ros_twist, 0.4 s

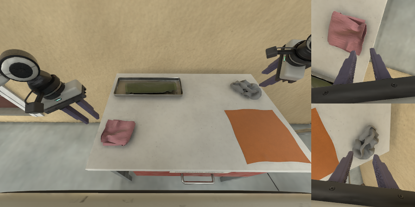R 559 -482 982, 44 -25 -86, 82 -29 50, 50. L 397 263 910, 4 -21 -98, -36 91 -21, 35. Base. Head 0 52. Camera 145 0 1328, 62 0 -79, 0 -100 0

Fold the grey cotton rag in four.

right_twist: {linear: {x: 0.010, y: -0.046, z: -0.020}, angular: {x: -0.02, y: 0.00, z: -0.02}}
right_gripper: {position: 0.050}
left_twist: {linear: {x: 0.018, y: -0.016, z: 0.069}, angular: {x: -0.15, y: 0.05, z: 0.66}}
left_gripper: {position: 0.039}
cmd_vel: {linear: {x: 0.000, y: 0.000}, angular: {z: 0.000}}
head: {pan: 0.00, tilt: 0.00}
